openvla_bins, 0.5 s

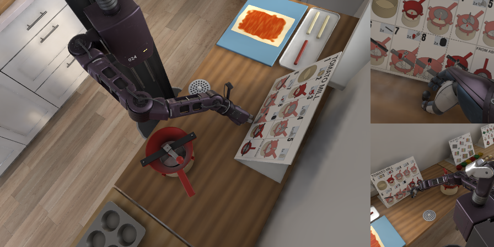R 256 -40 913, 44 -1 90, 72 60 -35, 32, tips 13 17 104, 20 62 105, 5 62 105, -8 34 56, -18 33 50. Base. Camera 883, -14 -37 -92

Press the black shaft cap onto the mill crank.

131 128 134 128 128 128 54 128 134 128 128 121 128 128 121 129 128 128 128 128 128 128 128 128 128
